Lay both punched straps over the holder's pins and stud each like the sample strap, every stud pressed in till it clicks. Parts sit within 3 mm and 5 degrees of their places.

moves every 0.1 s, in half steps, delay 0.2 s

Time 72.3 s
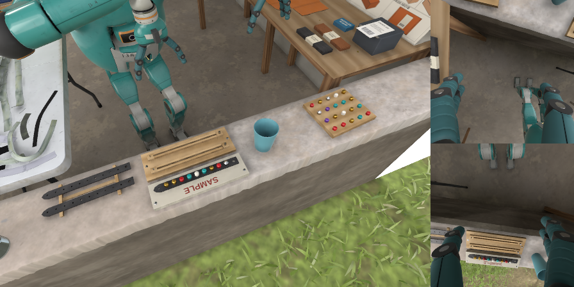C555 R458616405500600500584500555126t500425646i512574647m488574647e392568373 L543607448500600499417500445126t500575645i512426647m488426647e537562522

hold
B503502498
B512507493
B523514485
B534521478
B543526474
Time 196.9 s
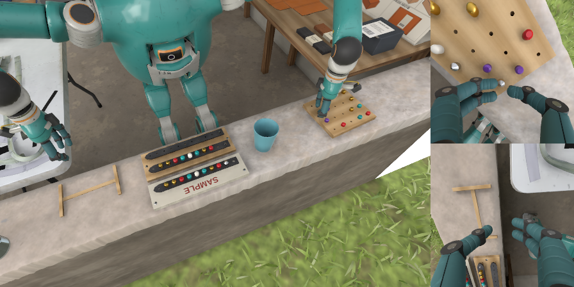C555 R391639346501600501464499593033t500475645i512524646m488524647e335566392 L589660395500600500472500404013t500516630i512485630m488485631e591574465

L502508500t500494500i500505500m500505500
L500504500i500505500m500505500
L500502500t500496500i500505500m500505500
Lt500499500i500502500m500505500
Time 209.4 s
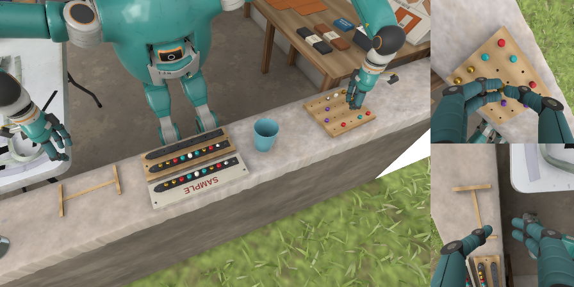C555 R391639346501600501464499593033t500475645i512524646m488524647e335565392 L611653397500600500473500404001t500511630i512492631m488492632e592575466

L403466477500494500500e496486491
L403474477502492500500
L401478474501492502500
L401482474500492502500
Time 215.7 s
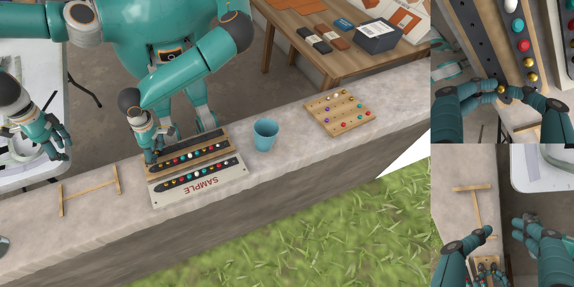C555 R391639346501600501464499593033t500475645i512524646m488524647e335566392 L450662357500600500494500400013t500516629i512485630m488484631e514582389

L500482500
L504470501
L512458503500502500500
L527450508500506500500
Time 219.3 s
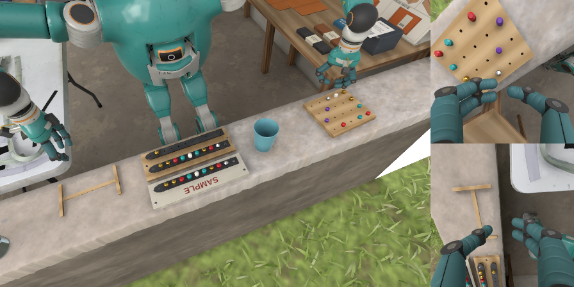C555 R391639346501600501464499593033t500475645i512524646m488524647e335566392 L601648415499600500405499531013t500516629i512485630m488485631e589571486

L547522518500506500500
L534524512
L519524509
L507520504499502498500
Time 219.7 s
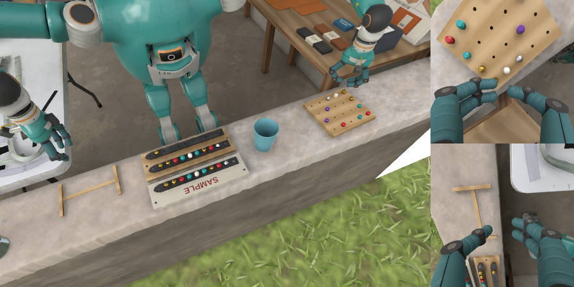C555 R391639346501600501464499593033t500475645i512524646m488524647e335566392 L614652420499600500407499537013t500516629i512485630m488485631e589571486

L504514501
hold
hold
hold
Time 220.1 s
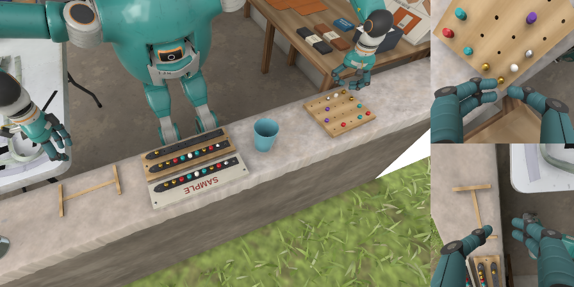C555 R391639346501600501464499593033t500475645i512524646m488524647e335566392 L617656421500600500408500538013t500516629i512485630m488485631e589572486

hold
hold
L500508500
L500516500
L500522500
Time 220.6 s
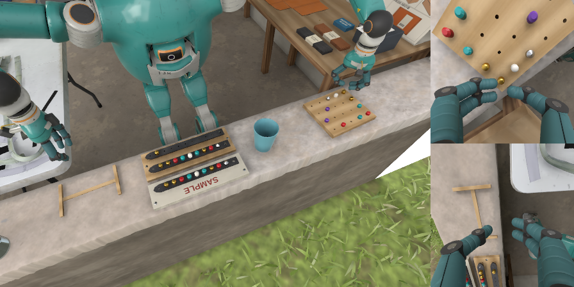C555 R391639346501600501464499593033t500475645i512524646m488524647e335566392 L617657421500600500408500538013t500516629i512485630m488485631e590572486

L500524500
L500520500
L500516500t500496500i500504500m500504500
L500510500t500495500i500505500m500505500
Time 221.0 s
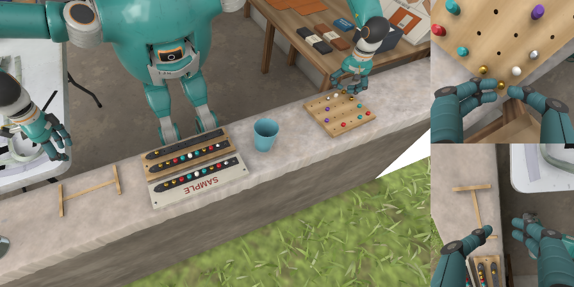C555 R391639346501600501464499593033t500475645i512524646m488524647e335566392 L617662420500600500408500538013t500516629i512485630m488485631e590573484

Lm500505500
Lt500496500i500505500m500505500
L500500500t500497500i500505500m500505500
Lt500496500i500505500m500505500
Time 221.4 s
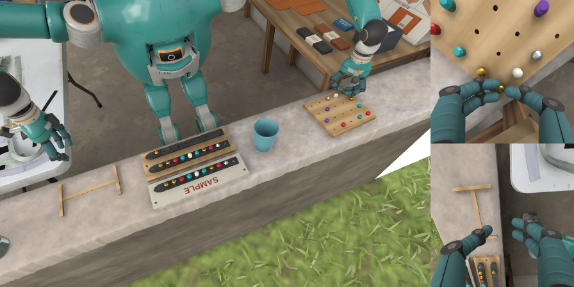C555 R391639346501600501464499593033t500475645i512524646m488524647e335566392 L617663420500600500408500538004t500511629i512489630m488490631e590573484

Lt500501500i500503500m500502500
Lt500499498i500501498m500502498
Li500501498
L500494500t500497499i500502499m500502499
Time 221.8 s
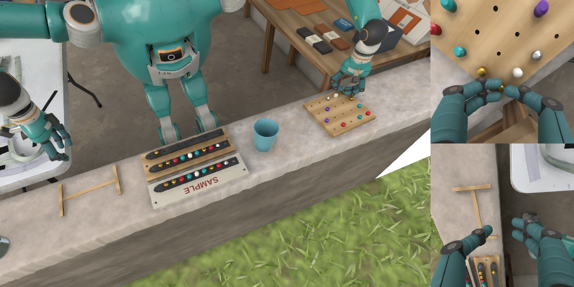C555 R391639346501600501464499593033t500475645i512524646m488524647e335566392 L617663420500600500408500538001t500511630i512492631m488492632e590573484

L498484500t500497499
L493470496500498500500
L485458492500496500500
L472452489500492500500
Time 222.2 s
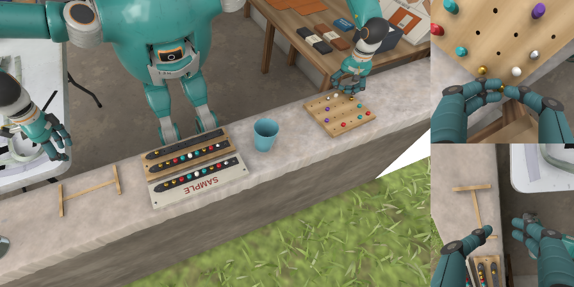C555 R391639346501600501464499593033t500475645i512524646m488524647e335566392 L617661420500600500408500538001t500511630i512492631m488492631e590573484

L459452484502486500500
L442458478502480500500
L428464474500474500500
L415474469500470500500
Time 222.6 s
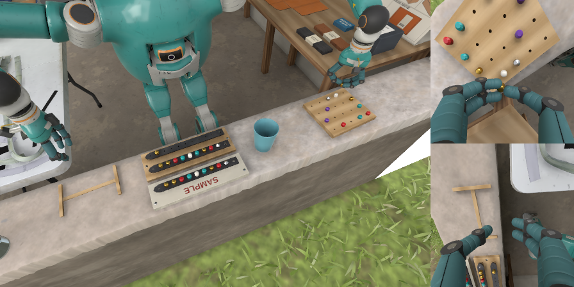C555 R391639346501600501464499593033t500475645i512524646m488524647e335566392 L609651417500600500405500530001t500511630i512492631m488492631e589571487

L409484468500468500500
L408494465500466502500
L404498465500464502500
L403502466500462500500
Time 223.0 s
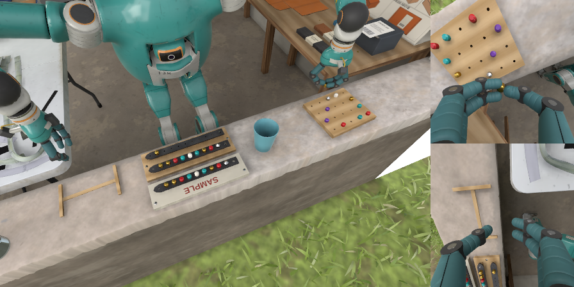C555 R391639346500600501464499593033t500475645i512524646m488524647e335566392 L590646411501600500400501508001t500511630i512492631m488492631e589571485

L403504466500462500500
L405506467500464500500e505504437
L406506465500464500500
L404506463500462502500
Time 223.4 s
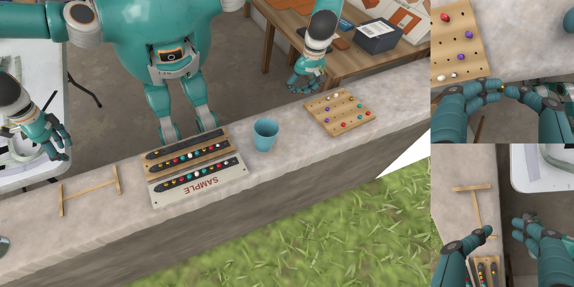C555 R391639346500600501464499593033t500475645i512524646m488524647e335566392 L569646404500600500402500480001t500511630i512492631m488492631e591573475

L406508465500462502500
L406508465500462500500
L406508465500462500500
L406506463500462500500e472506403
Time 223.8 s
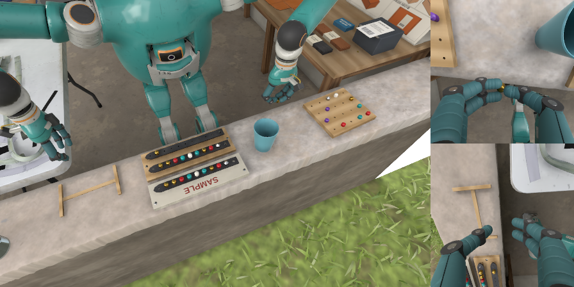C555 R391639346500600501464499593033t500475645i512524646m488524647e335566392 L547648396500600500412500453001t500511630i512492631m488492631e591574458

L406506463500462500500e462502400
L407504461498464500500
L407502461498464501500
L408500462500462502500
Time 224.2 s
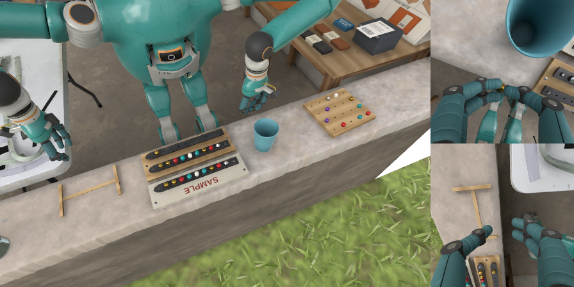C555 R391638346500600501464499593033t500475645i512524646m488524647e335566392 L526649388500600501428501430001t500511630i512492631m488492631e585576436

L409498460500462500500e434502414
L409498460498466500500e428500421
L407498457498466500500e429500429
L409498458500466502500e421504434
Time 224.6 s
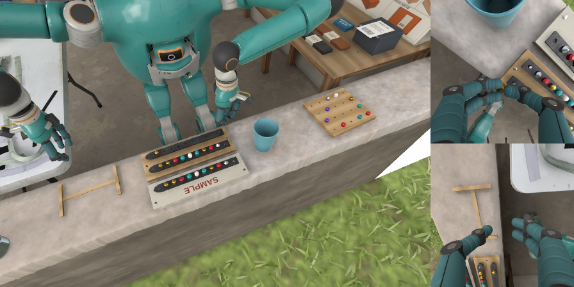C555 R391639346500600501464499593033t500475645i512524646m488524647e335566392 L505649379500600500450501413001t500511630i512492631m488492631e572578416

L411498460500468502500e419504442
L413496461498472500500
L416498463498476500500
L420502466498480501500
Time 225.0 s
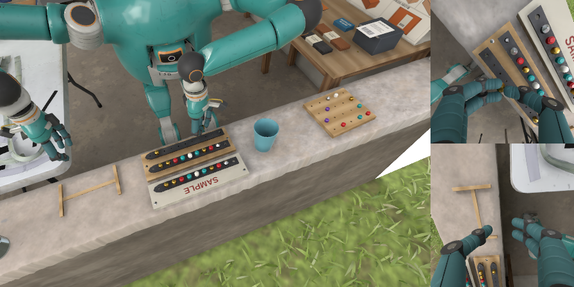C555 R391639346500600501464499593033t500475645i512524646m488524647e335566392 L485649370500600501474501404001t500511630i512492631m488492631e555578402

L424506467498482501500
L433510472500486500500
L438514477500490500500
L447518481498492500500
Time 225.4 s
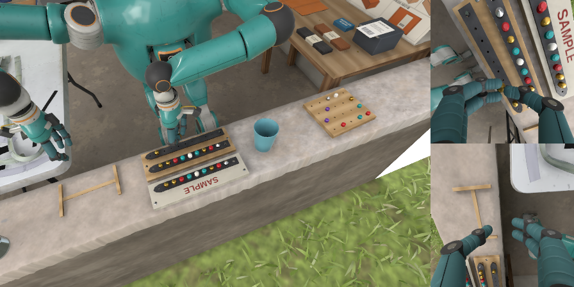C555 R391639346500600501464499593033t500475645i512524646m488524647e335566393 L467649363500600500489500401001t500511630i512492631m488492631e538580393

L458522486498494501500
L471526491
L485526494
L495520497
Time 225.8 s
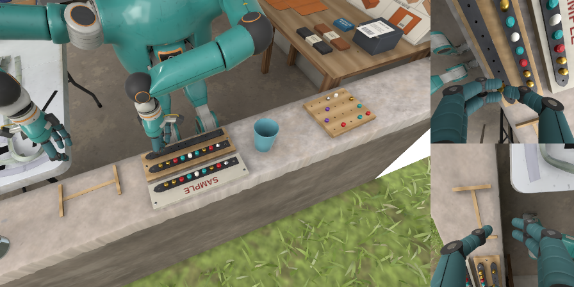C555 R391639346500600501464499593033t500475645i512524646m488524647e335566393 L456654359500600500494500400001t500511630i512492631m488492631e525583390

L500514500
L500506500
L500502500
hold
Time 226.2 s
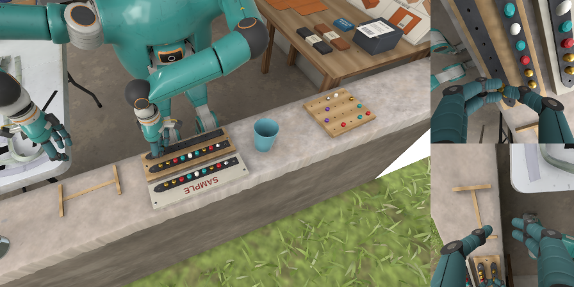C555 R391639346501600501464499593033t500475645i512524646m488524647e335566393 L455658359500600500494500400001t500511630i512492631m488492631e523586389

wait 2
L500504500
L500508500
L501510502
L500510500
L500512500
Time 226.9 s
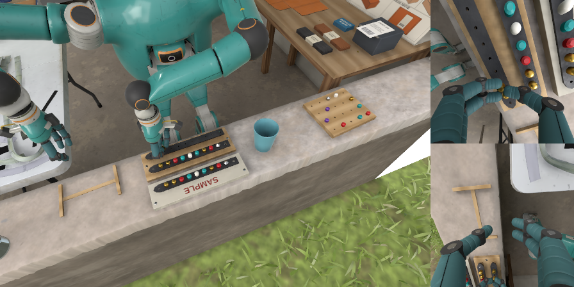C555 R391639346501600501464499593033t500475645i512524646m488524647e335566393 L455659359500600500494500400001t500511630i512492631m488492631e523587389

L500514500
L500510500
hold
hold
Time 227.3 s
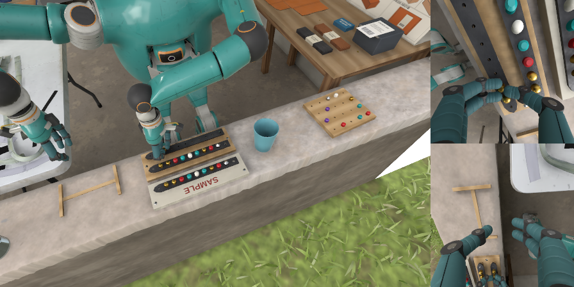C555 R391639346501600501464499593033t500475645i512524646m488524647e335566393 L455661359499600500494500400001t500511630i512492631m488493631e523588389

L500512500
L500518500
L500520502500500498500
L500520502
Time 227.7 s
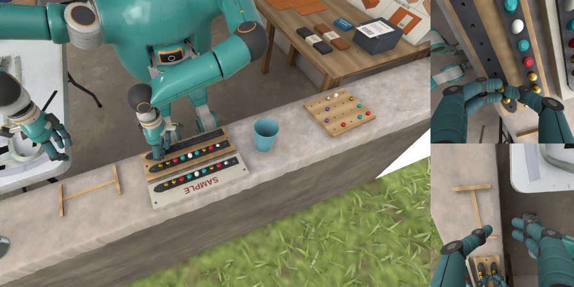C555 R391639346501600501464499593033t500475645i512524646m488524647e335566393 L455661359499600500494500400000t500511629i512492630m488493630e523588389

L500520502
hold
hold
L500508502
L500498502
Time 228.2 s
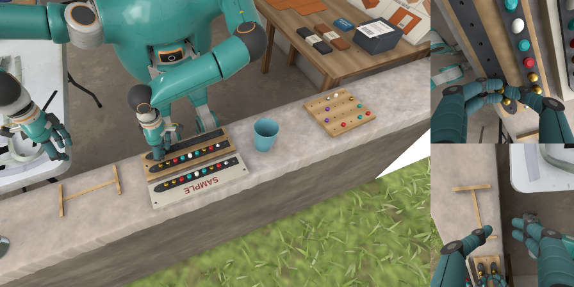C555 R391639346501600501464499593033t500475645i512524646m488524647e335566393 L455662359500600499494499400001t500511629i512493629m488493629e523589389

L500498502t500499500i500499501m500499501
Lt500502500i500496500m500495500
Lt500505500i500493500m500492500
Lt500505500i500493500
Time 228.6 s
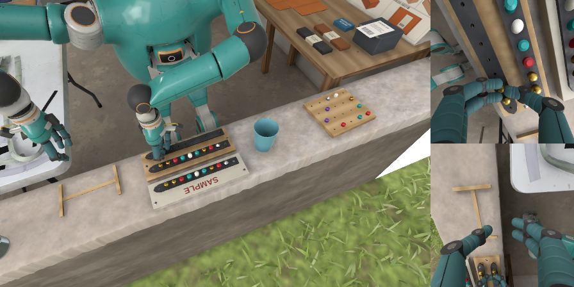C555 R391639346501600501464499593033t500475645i512524646m488524647e335566393 L455661359500600500494500400001t500511630i512492631m488493630e523588389

Li500494501m500494501
Li500498500m500498500
hold
L500498498
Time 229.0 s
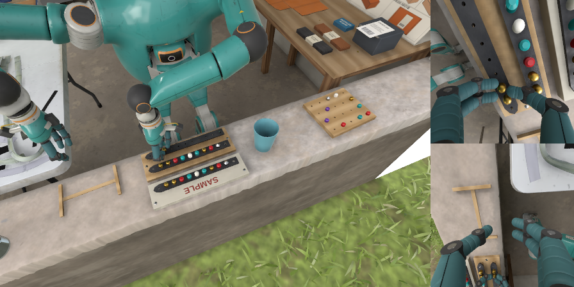C555 R391639346501600501464499593033t500475645i512524646m488524647e335566393 L455662359500600500494500400012t500516629i512486631m488486630e523588389

L500490498
L500482500
L506470501
L514462501
L535458506
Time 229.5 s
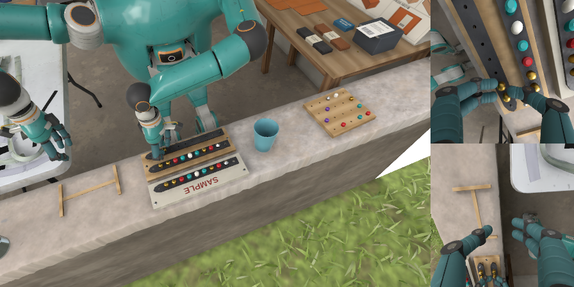C555 R391639346501600501464499593033t500475645i512524646m488524647e335566393 L455659359500600500494500400013t500516629i512485630m488485630e523587389

L557460512
L577462512502502500500
L591466516502504500500
L601470518502504500500
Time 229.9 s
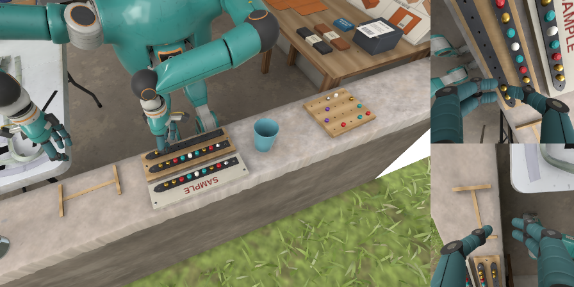C555 R391639346501600501464499593033t500475645i512524646m488524647e335566393 L463651360500600499494499400013t500516629i512485630m488485630e531582391

L601474518500506500500
L601478516500508500500
L603480515502508499500e576484553
L604482513502508499500
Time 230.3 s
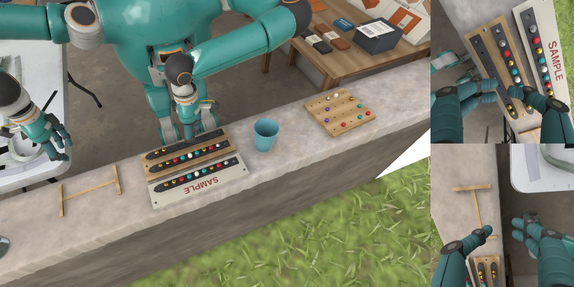C555 R391639346501600501464499593033t500475645i512524646m488524647e335566393 L484644364499600499490499400013t500516629i512485630m488485630e551578399

L602484514500510500500
L603490515500510500500
L603492515502508499500
L603494517502506499500
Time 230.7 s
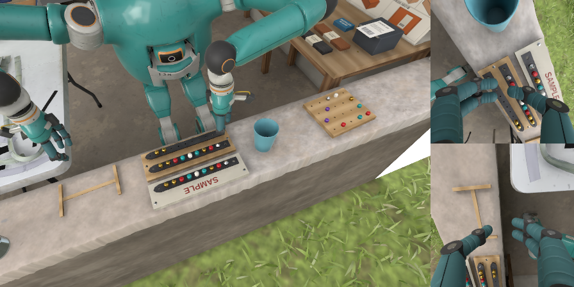C555 R391639346501600501464499593033t500475645i512524646m488524647e335567393 L507639367500600499483499401013t500516629i512485630m488485630e568575412

L605494517500506500500e547496569
L603498517500506500500e541492569
L605502517500504500500
L605504517500504500500
